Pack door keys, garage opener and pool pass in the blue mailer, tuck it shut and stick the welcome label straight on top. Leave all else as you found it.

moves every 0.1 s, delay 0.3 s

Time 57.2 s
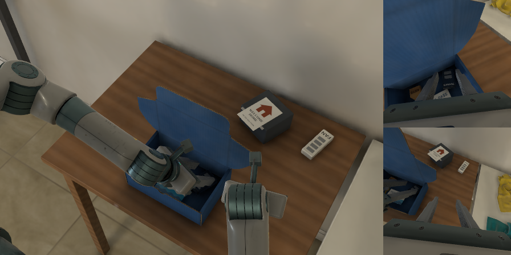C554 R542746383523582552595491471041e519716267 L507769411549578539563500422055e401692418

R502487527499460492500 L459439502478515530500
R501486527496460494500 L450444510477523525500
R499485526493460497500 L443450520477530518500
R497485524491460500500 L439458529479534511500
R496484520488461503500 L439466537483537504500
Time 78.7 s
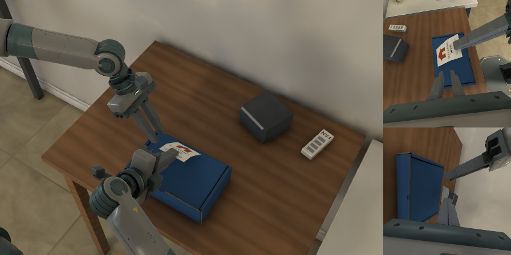C554 R488747412545550574526413543000e506726294 L476755429540588475448500415021e366674443

hold
L500499499
hold
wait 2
R500509499e501499501
R499518499
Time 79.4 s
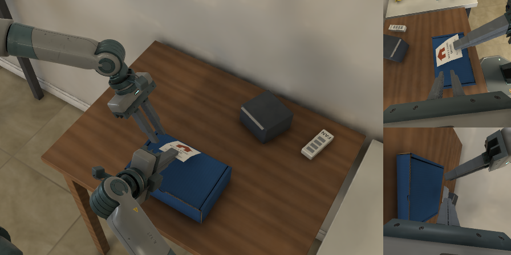C554 R487746412545550574526413543000e507726294 L476755429540588475448500415021e367674443

R498524497
R497523495 L501499497
R495520492 L513504490
R494519490 L526509482
R493519489 L538515474e543510484
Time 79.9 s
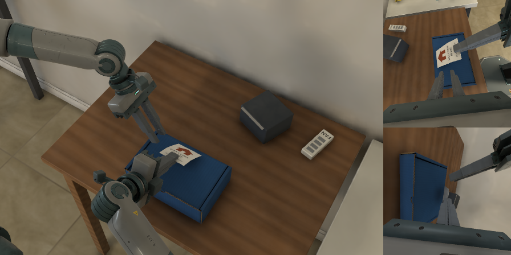C554 R487753411545550574526413543000e506727292 L476755429540588475448500415021e367675443

R495519490 L543519472
R495520491 L537523475
R495519493 L527527481
R496513496 L515526490
R497507498 L506521495
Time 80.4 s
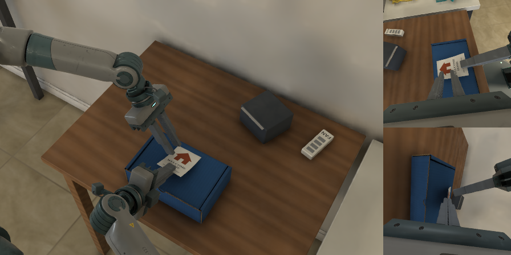C554 R485760408545550574526413543000e504728289 L489760421540588475448499415021e378677439

L501513499
hold
hold
hold
hold
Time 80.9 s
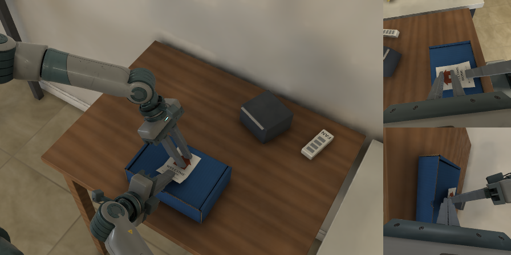C554 R485766407545550574526414543000e502729287 L494768417540588475448499415021e386683432

R499499500500500500500
hold
hold
hold
hold
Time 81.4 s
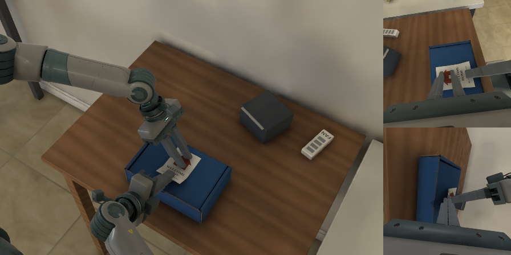C554 R485766407545551573527414543000e502729287 L494768417540588474448499415021e386683432

R500499500500500500500
hold
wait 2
R500499500500500500512
hold
hold
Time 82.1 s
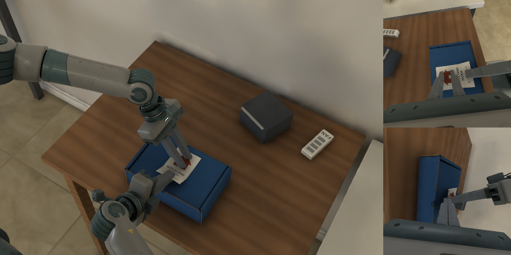C554 R485766407545551573527414544000e502729287 L494768418540588475448499415021e386683432

R499500499
R498500498
R494498492501500499500
R490496486
R488495481
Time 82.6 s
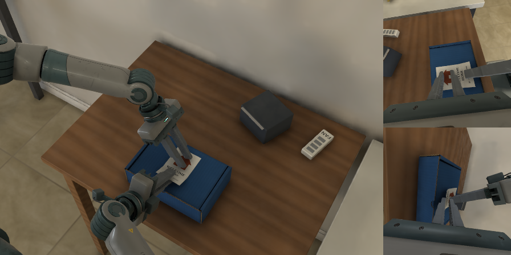C554 R485766407545551573527414544012e502729287 L495768418540588475448500415021e386683432

R488495479
R490493474
R492489467 L499503499
R494483457 L498494497
R495478450e510491464 L495485493
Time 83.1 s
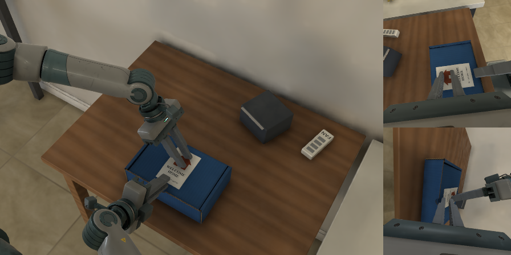C554 R481765401545550574526414543012e500730283 L495768418540588475448500415021e386683432

R496477451 L489482482
R496478458 L482486473
R496486473 L481497472
L485505478
R499498496 L491513489
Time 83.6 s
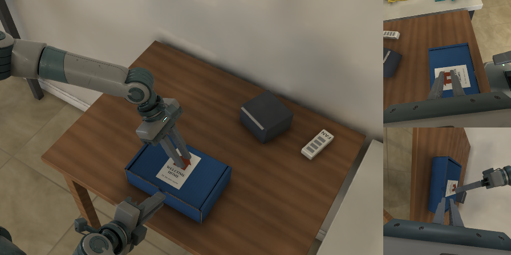C554 R479757383545550574526414543012e503728270 L493764415540588475448500415021e385682434

L496516495
L498513498
hold
hold
hold
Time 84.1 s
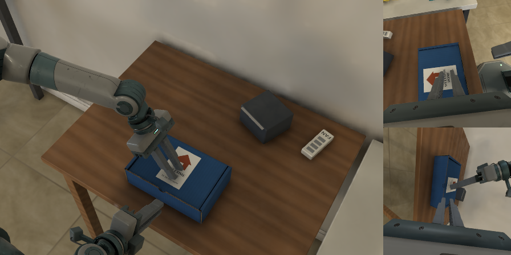C554 R479755378545550574526414543012e504726265 L489768408540588475448500415021e380684434

hold
R499499500500500500528 L499488499
L497475499500500501539e500484509
L491461502
L482456506
L468457512
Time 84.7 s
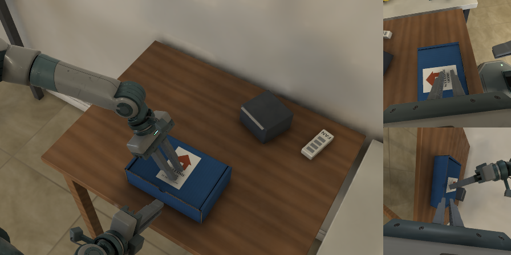C554 R479755378545550574526414543012e504726265 L488767408540588475448500415021e380683435

R499499500 L457459516
L450461519
L450463519e450475518
L456467517e455475515
L463473513e465481510
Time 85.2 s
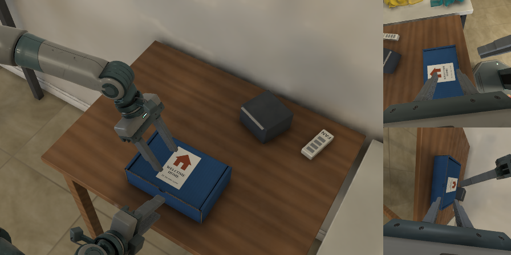C554 R479755378545550574526414543040e504726265 L478750412540589476448500414060e367673443

L476483508e477488506
hold
hold
hold
hold
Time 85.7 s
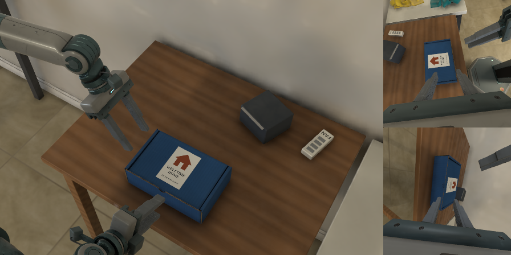C554 R479755378545550574526414543040e504726265 L463739417540588476448500414060e353666447

hold
hold
R499499498
hold
hold
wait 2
